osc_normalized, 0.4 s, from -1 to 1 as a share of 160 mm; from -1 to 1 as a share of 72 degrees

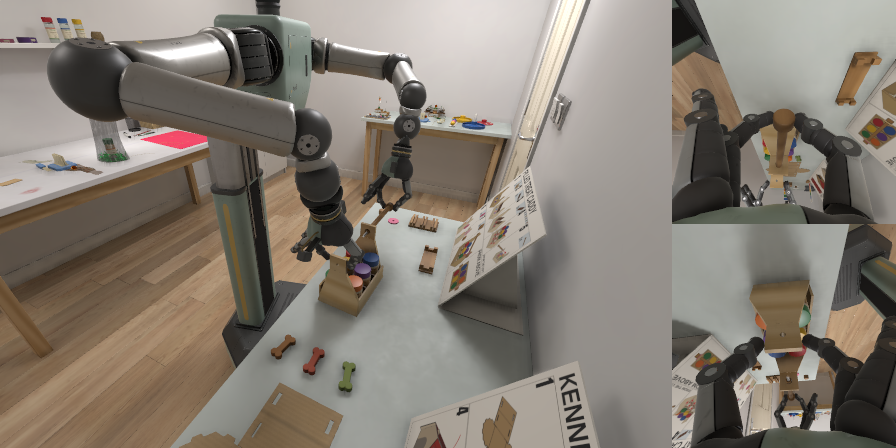R 335 -428 153, 11 32 -94, -94 33 0, 44, tips 0 -33 145, 23 102 129, 0 29 146, -23 102 130. L 442 -115 144, -9 -29 -95, 95 -32 0, 18, tips 0 19 143, 23 -85 143, 0 -17 145, -23 -77 145. Base. Camera 421 -958 566, -15 85 -51, 98 18 2

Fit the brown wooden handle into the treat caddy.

[-0.004, 0.002, -0.005, 0.000, 0.000, 0.000, 0.65, 0.000, 0.072, -0.021, 0.000, -0.010, 0.006, 0.000, -0.099, -0.040, 0.000, -0.013, 0.011, 0.000, 0.000, 0.000, 0.000, 0.000, 0.000, 0.94, 0.000, 0.000, 0.000, 0.000, 0.000, 0.000, 0.000, 0.000, 0.000, 0.000, 0.000, 0.000, 0.000, 0.000, 0.000]
